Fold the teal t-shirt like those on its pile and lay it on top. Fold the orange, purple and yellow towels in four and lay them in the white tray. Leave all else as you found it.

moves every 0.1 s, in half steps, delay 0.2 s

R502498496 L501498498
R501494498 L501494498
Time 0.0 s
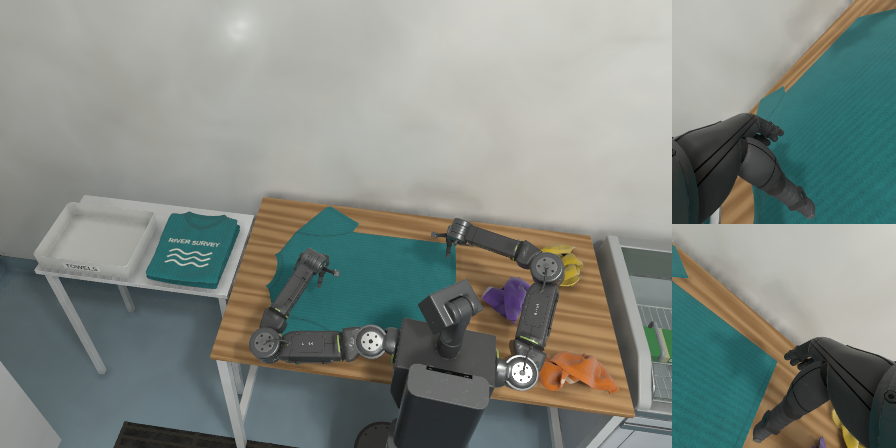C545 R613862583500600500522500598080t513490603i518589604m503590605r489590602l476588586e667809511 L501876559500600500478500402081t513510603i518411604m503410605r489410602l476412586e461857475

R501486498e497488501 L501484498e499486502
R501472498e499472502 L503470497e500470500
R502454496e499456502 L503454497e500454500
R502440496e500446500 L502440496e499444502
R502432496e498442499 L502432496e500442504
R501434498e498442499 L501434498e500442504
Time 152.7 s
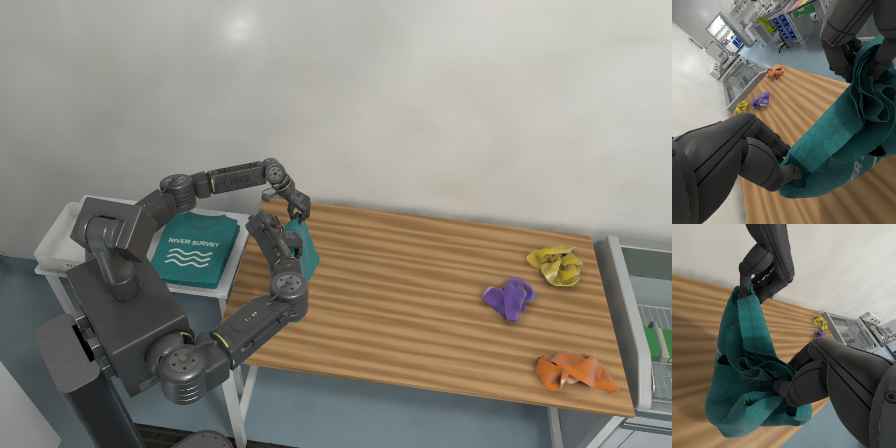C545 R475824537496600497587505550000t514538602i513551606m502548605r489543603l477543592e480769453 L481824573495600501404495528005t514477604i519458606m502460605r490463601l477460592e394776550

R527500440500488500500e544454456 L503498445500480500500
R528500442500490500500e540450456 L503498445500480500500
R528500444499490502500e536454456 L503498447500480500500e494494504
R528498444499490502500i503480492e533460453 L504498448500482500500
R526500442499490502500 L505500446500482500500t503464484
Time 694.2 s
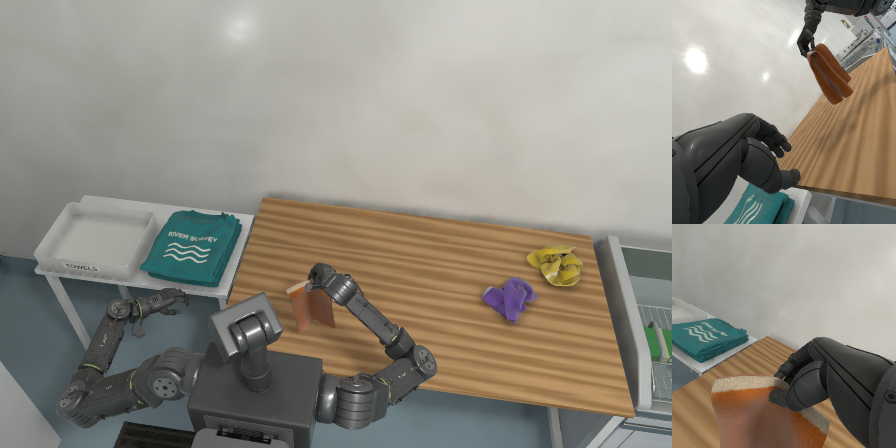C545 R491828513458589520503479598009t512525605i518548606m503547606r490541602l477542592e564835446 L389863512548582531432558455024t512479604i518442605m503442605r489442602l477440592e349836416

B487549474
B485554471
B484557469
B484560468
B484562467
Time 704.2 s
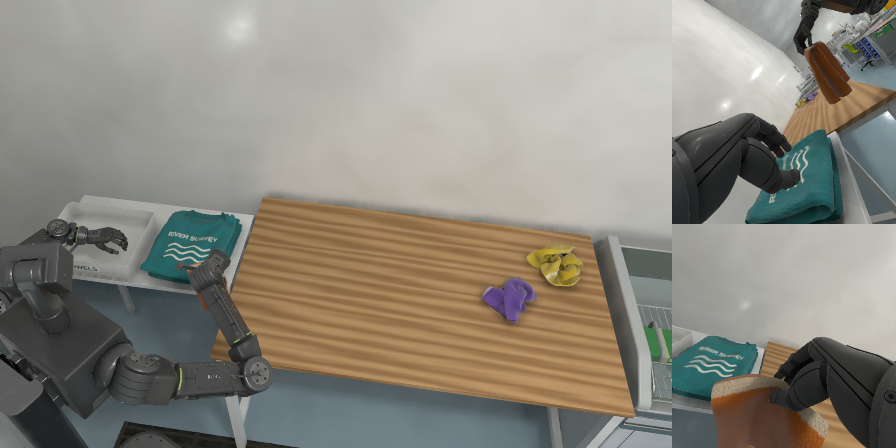C545 R415828528470589535542479589009t512525605i518548606m503547606r490541602l477542592e454835437 L328862572552585506415553490024t512479604i518442605m503442605r489442602l477440592e248833504

L560482538501514518500
L562484539500514520500
L564484540500514520500
L560484538499514517500
L543488527501510513500
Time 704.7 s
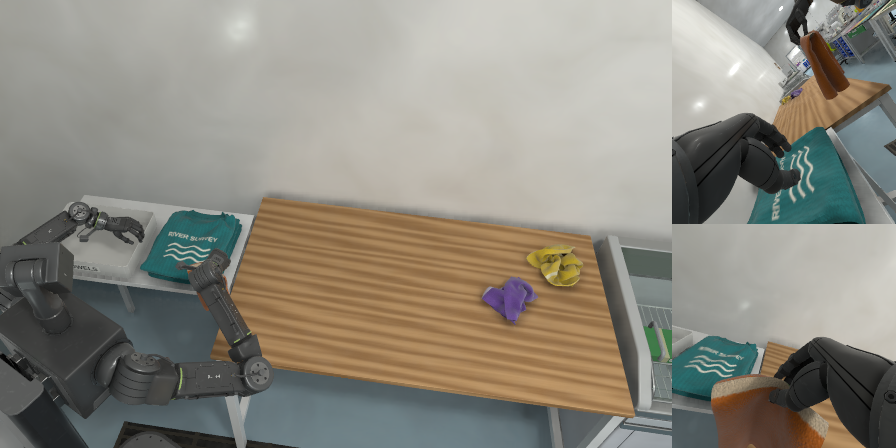C545 R415828528470589535542479589009t512525605i518548606m503547606r490541602l477542592e454835437 L339859580541591501409541499024t512479604i518442605m503442605r489442602l477440592e258830520

L525492513
hold
hold
hold
hold
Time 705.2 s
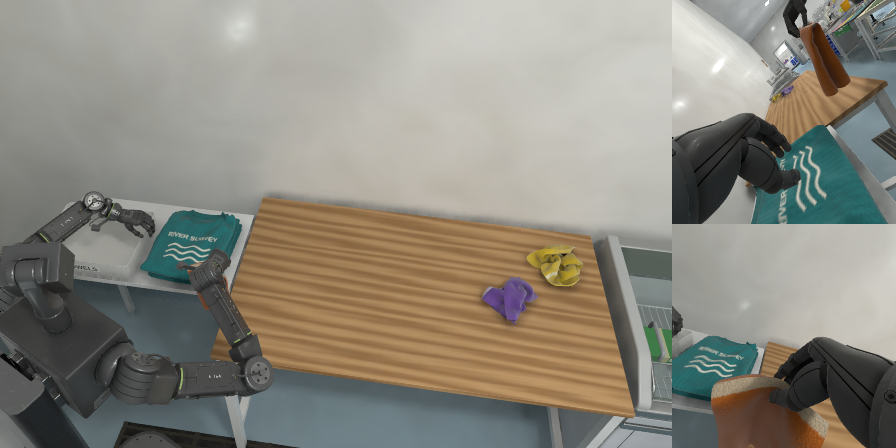C545 R415828528470589535542479589009t512525605i518548606m503547606r490541602l477542592e454835437 L346857585534594499406534505024t512479604i518442605m503442605r489442602l477440592e268830528

hold
hold
L502498494
L503496493
hold
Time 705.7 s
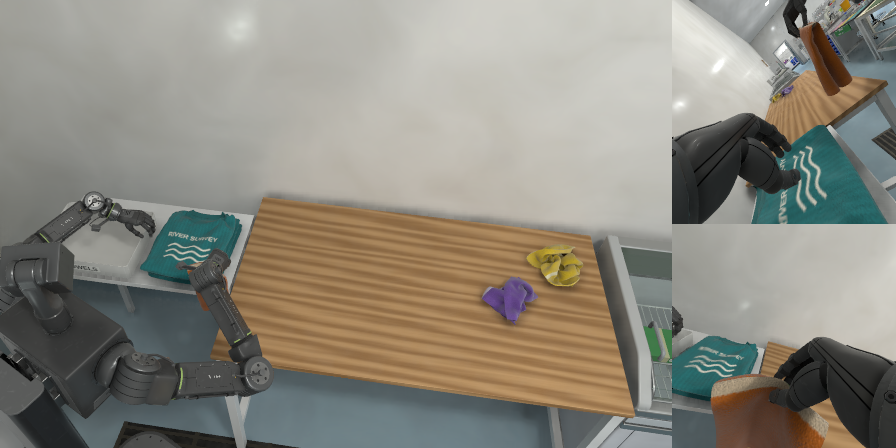C545 R415828528470589535542479589009t512525605i518548606m503547606r490541602l477542592e454835437 L346857585534594499406534505024t512479604i518442605m503442605r489442602l477440592e268830528

hold
hold
hold
hold
hold
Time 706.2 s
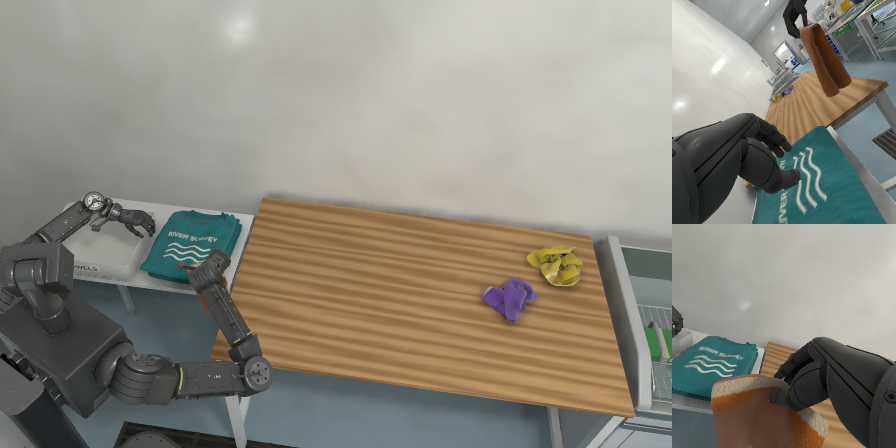C545 R415828528470589535541479589009t512525605i518548606m503547606r490541602l477542592e454835437 L347857584534594499406534505024t512479604i518442605m503442605r489442602l477440592e268829528

hold
hold
hold
hold
hold
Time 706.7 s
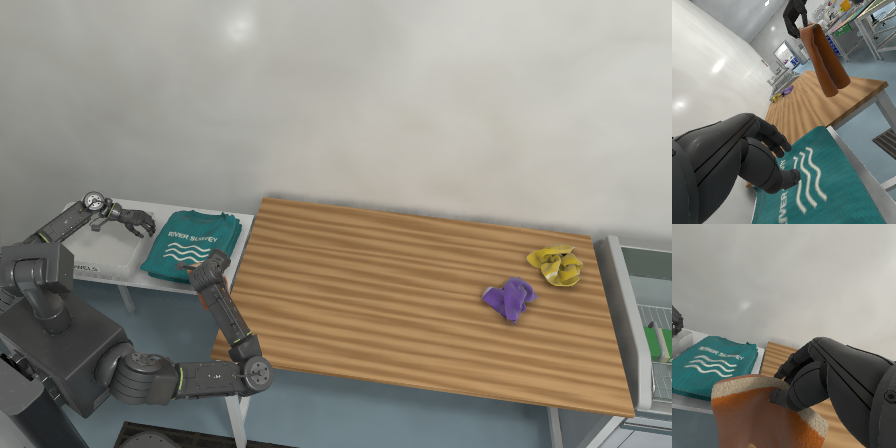C545 R415828528470589535541479589009t512525605i518548606m503547606r490541602l477542592e454835437 L347857584534594499406534505024t512479604i518442605m503442605r489442602l477440592e268829528

B502503500
B509511502
B518522503
B526533505
B532541506
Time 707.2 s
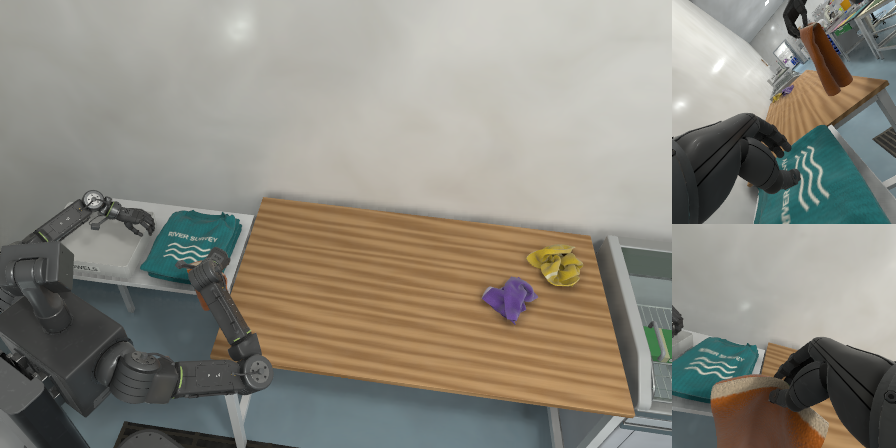C545 R414828530470589535541479589009t512525605i518548606m503547606r490541602l477542592e453835439 L345856587534594499406534504024t512479604i518442605m503442605r489442602l477440592e267829530

B535545506
B536545506
B533543506
B529537506
B522528504
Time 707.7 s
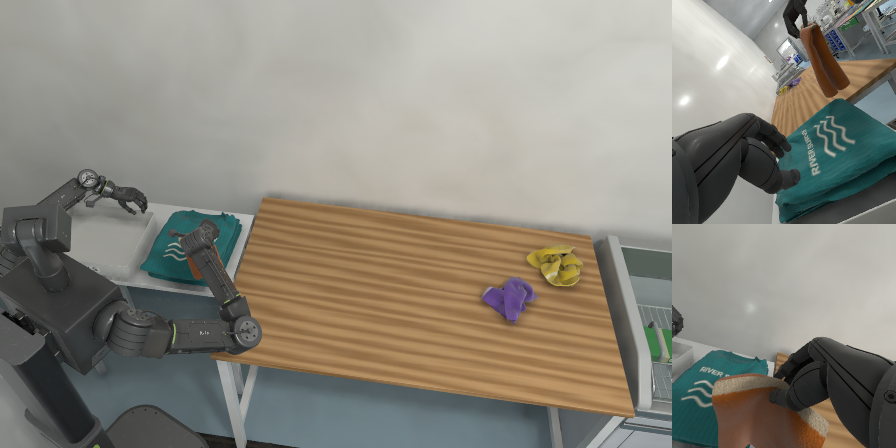C545 R402828562469589534539480590009t512525605i518548606m503547606r490541602l477542592e444835468 L331857616534594499406534502024t512479604i518442605m503442605r489442602l477440592e256829555

B513517502
B505507502
B501508507
B501515512
L495504502 B502516512
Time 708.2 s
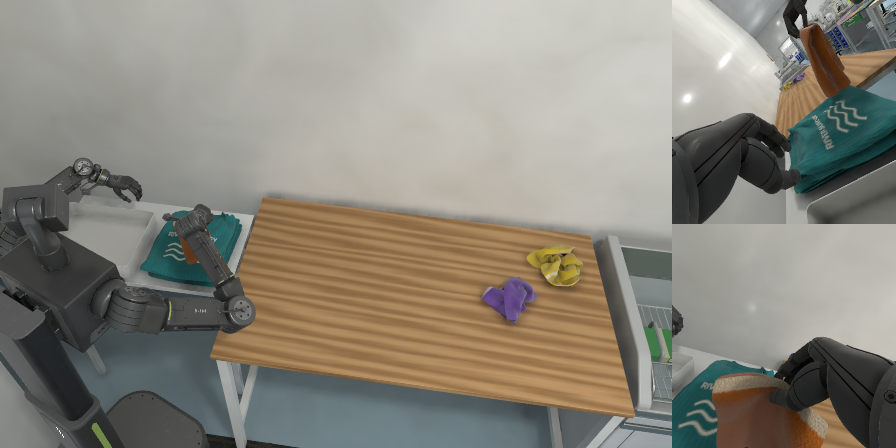C545 R395828575469589533538479590009t512525605i518548606m503547606r490541602l477542592e438835484 L324857629534594500406534501024t512479604i518442605m503442605r489442602l477440592e248829569

B502509507
hold
B500501500
B500502501
B500503503
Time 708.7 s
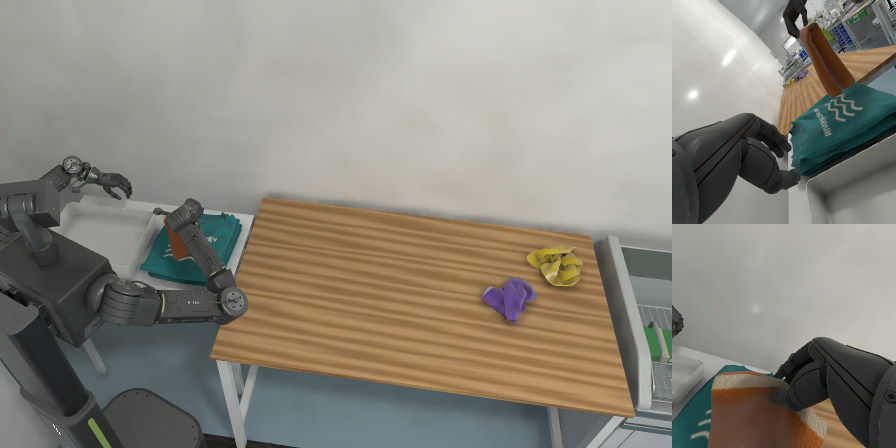C545 R387828581468589532535480591009t512525605i518547606m503547606r490541602l477542592e433835492 L315857633534594501406534498024t512479604i518442605m503442605r489442602l477440592e241830570

B501504504
B501505504
B501506504
B501506505
B501506506
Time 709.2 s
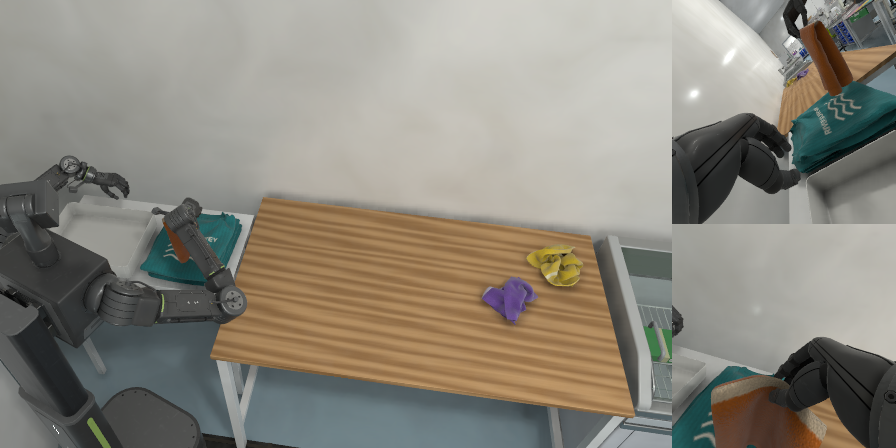C545 R384828582468589532534479592009t512525605i518547606m503547606r490541602l477542592e431835494 L311857633534594501406534497024t512479604i518442605m503442605r489442602l477440592e239830570

B501507506
B501508506
B501509507
B501510507
B501510507
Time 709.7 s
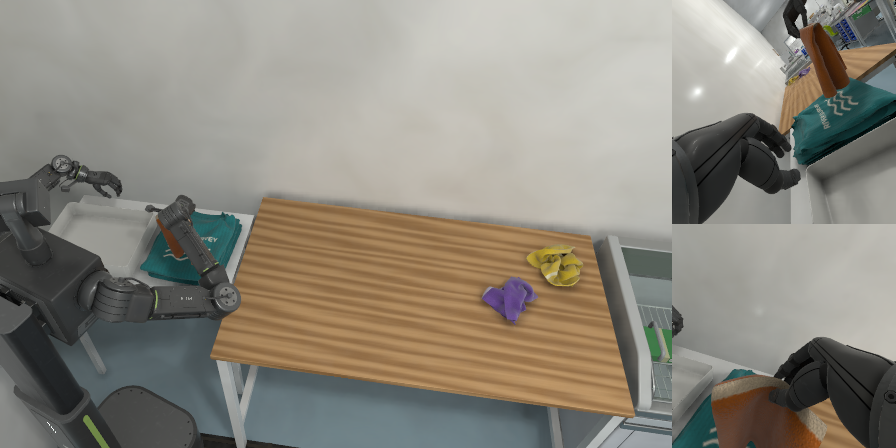C545 R378828585467589532532479592009t512525605i518547606m503547606r490541602l477542592e428835498 L304856634534594502406534495024t512479604i518442605m503442605r489442602l477440592e234830571

B501511508
B501511508
B501511508
B501511508
B502511508
